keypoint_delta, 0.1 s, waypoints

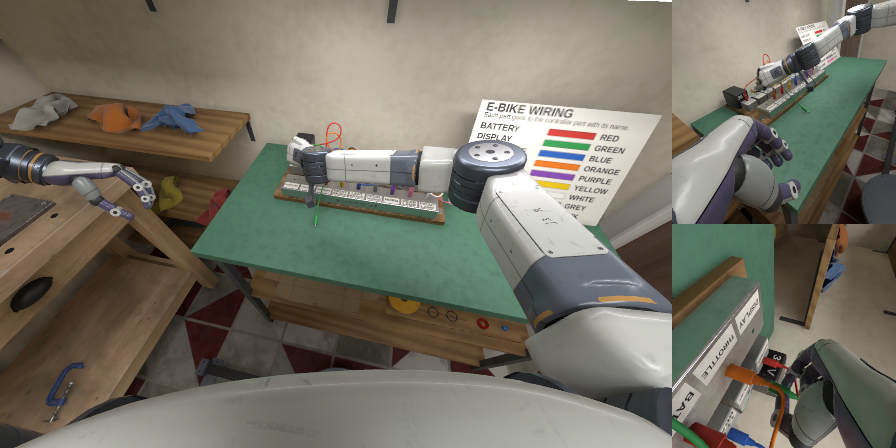R -82 431 607, 30 50 81, -94 0 35, 1, tips 18 35 106, 18 56 108, 6 45 62, -10 44 55, -22 42 50. L -426 358 320, 46 83 -31, -73 15 -67, 24, tips 15 -28 124, 21 -66 125, 4 -66 125, -12 -67 122, -27 -69 109. Base. Camera 538, 0 79 61, 100 0 0

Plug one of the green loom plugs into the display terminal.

R501499500494502502502502498t501509496i501491495m500500501r500500500l500500500 L499500499505500505498501500t500500500i500500499m500501500r500500500l500500500 B500500500
